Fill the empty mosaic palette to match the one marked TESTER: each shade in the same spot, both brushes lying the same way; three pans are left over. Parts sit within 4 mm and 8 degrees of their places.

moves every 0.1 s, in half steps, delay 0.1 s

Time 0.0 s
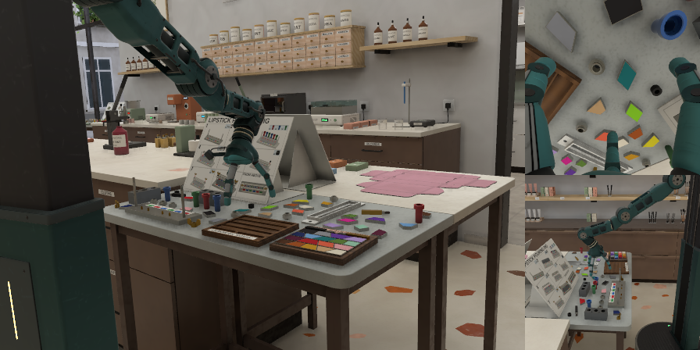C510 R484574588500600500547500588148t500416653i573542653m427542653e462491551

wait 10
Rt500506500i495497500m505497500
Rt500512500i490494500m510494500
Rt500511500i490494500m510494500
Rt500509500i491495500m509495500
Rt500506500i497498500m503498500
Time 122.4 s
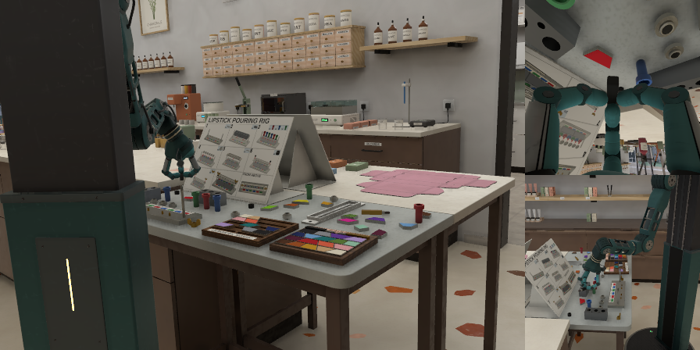C510 R432568640496586551410475535008t500485637i513507637m494504632e418524551

R530504431538588511500
R531504435539588514500
R531502435539588520500
R531502437538584525500
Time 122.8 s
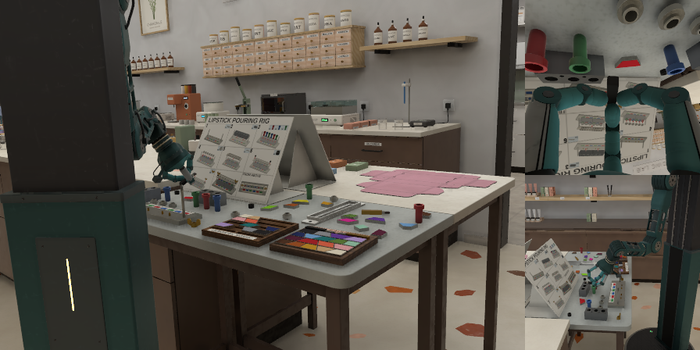C510 R440568623534569564458451576008t500485637i513507637m494504632e417528533

R533502436534582527500
R533500436531582530500
R533500436527580532500
R533500438523580533500
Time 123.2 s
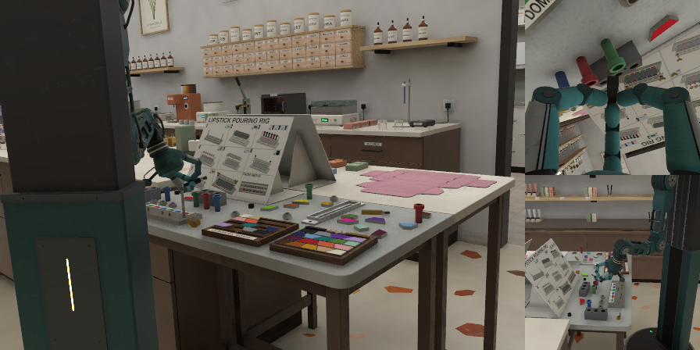C510 R447568609557564552518429568008t500485637i513507637m494504632e418529525

R533500438521578535500
R535498438519578536500
R535498438517578536500
R535498438517578534500
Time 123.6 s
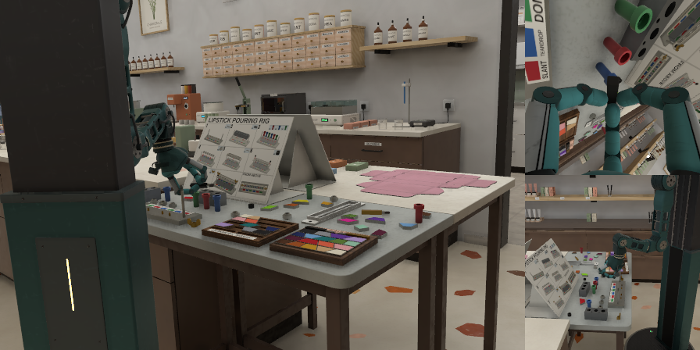C510 R454568597563572530562431537008t500485637i513507637m494504632e418529523

R535498436519578534500
R535498436519578532500
R537498438519578532500
R537500438517580532500
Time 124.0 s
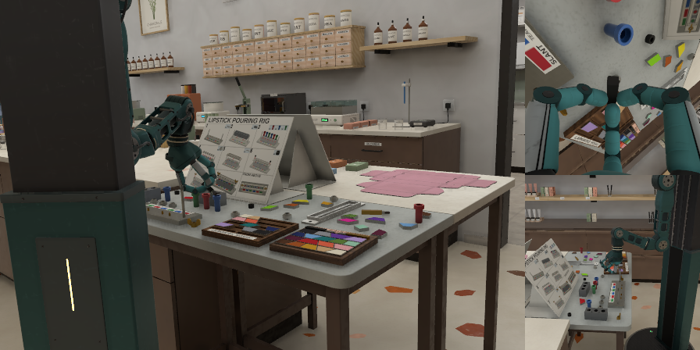C510 R462568581550586504584452476008t500485637i513507637m494504632e417529519

R537500436515580532500
R537498436513580530500
R539498436509582531500
R539500436507584533500
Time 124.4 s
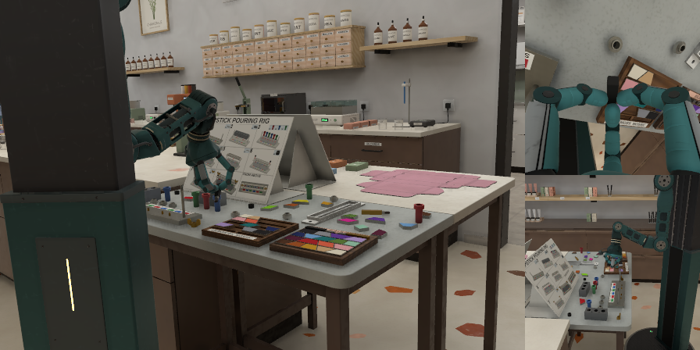C510 R469568566525596491562477425008t500485637i513507637m494504632e417529520

R539500436505584534500
R539500434503586534500
R539500434501586534500i493494495
R539502434499588535500i493494495
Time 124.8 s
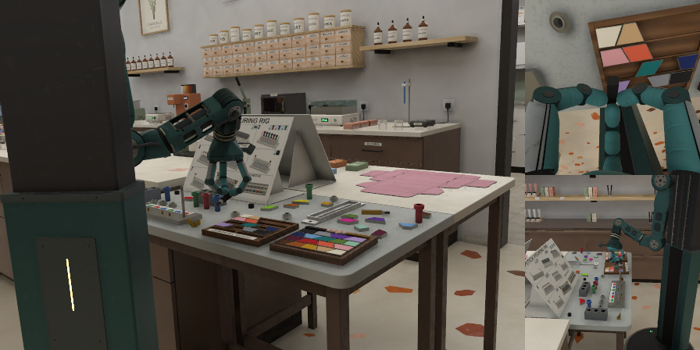C510 R477568552491599490508490401008t500485637i513507637m494504632e424529522

R539502434497588537500i493494495
R536502432497588535500i493494494
R536502432496590529500i493494494
R533516434497586519500i493494494
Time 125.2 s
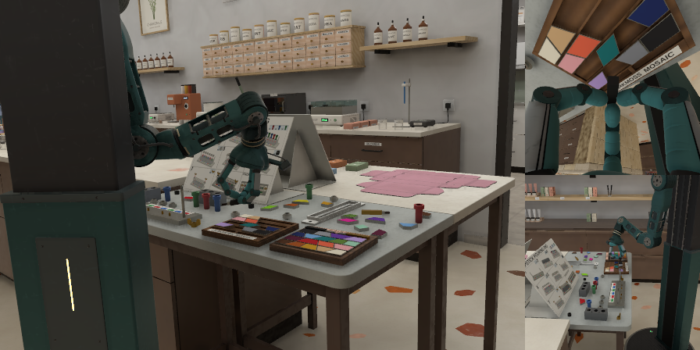C510 R484568538462592506448484416008t500485637i513507637m494504632e433528520

R527542439497576509500i493494494
R517560453498560502500i493494494
R508560474498536500500i493494494
R504546489498516498500i493494494
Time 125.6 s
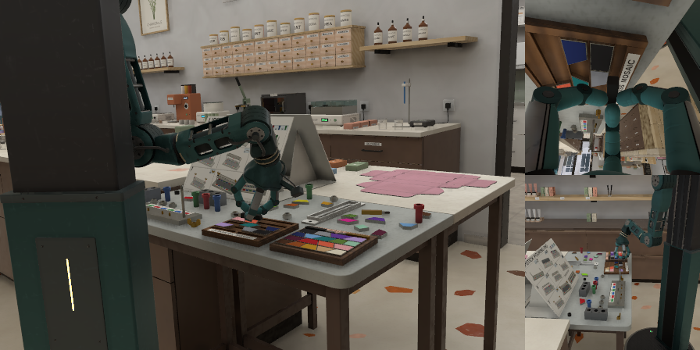C510 R490577527463589526414478453008t500485637i513507637m494504632e432528518

R502524498i493494494
Ri493494494
R498500500498498498500i493494494
R498500500i493494494
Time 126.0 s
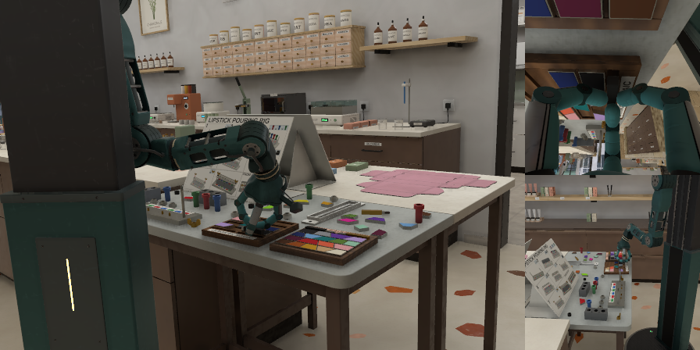C510 R490582526465590526412478457008t500485637i513507637m494504632e431528518

Ri493494494
R500502500i493494494
R500504498t500506495i493494494
R500508498i493494494
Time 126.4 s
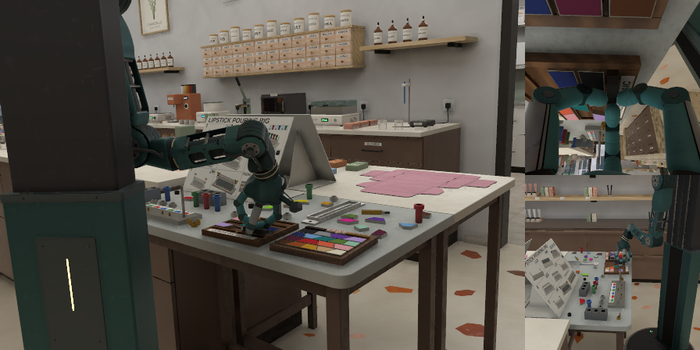C510 R490582526465590526413478457008t500485637i513507637m494504632e430528518

R500510500i493494495
R500510500t500503498i496497497
Rt500501500i499500500
Rt500499501i501500500m499500500
